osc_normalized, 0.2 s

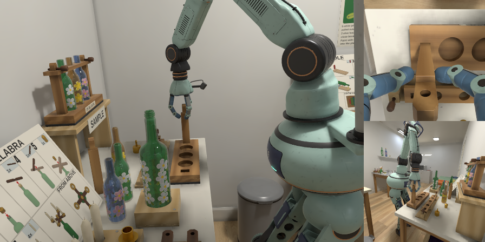R 361 -295 156, -2 -1 -100, 49 87 -2, 27, tips 0 -23 147, 19 11 146, -17 9 146. Base. Camera 299 873 507, 6 -95 -31, -100 -4 -6

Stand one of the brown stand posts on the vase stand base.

[0.000, 0.000, 0.000, 0.000, 0.000, 0.000, 0.47, 0.000, 0.000, 0.000, 0.000, 0.000, 0.000, 0.000, 0.000, 0.000, 0.000, 0.000, 0.000]
